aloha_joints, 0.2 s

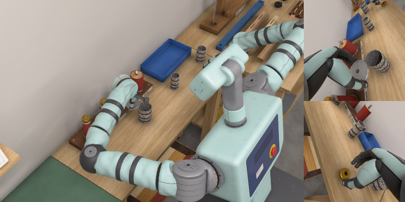R joints 79 126 -100 119 148 -26 -53, 387 -464 41, 0 0 -100, 86 50 0, 42, tips 13 12 105, 18 67 105, 3 66 105. L joints 91 39 -59 101 95 -76 39, 528 -50 119, -1 0 -100, -46 89 0, 53, tips 12 -6 104, 18 -72 106, 3 -72 106. Torso joints 131. Base. Camera -168 884 1350, 38 -58 -72, -82 -57 3
[1.594, 0.686, -1.038, 1.755, 1.660, -1.331, 0.681, 0.66, 0.012, -0.006, 0.104, 0.018, -0.072, 0.106, 0.003, -0.072, 0.106, 1.380, 2.200, -1.742, 2.071, 2.582, -0.461, -0.925, 0.52, 0.013, 0.012, 0.105, 0.018, 0.067, 0.105, 0.003, 0.066, 0.105, 0.131, 0.000, 0.000, 0.000]

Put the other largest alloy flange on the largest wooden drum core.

[1.698, 0.549, -1.062, 1.569, 1.629, -1.351, 0.768, 0.48, 0.013, -0.015, 0.104, 0.018, -0.066, 0.106, 0.003, -0.067, 0.105, 1.379, 2.199, -1.741, 2.071, 2.581, -0.463, -0.923, 0.52, 0.013, 0.012, 0.105, 0.018, 0.067, 0.105, 0.003, 0.067, 0.105, 0.132, 0.000, 0.000, 0.000]
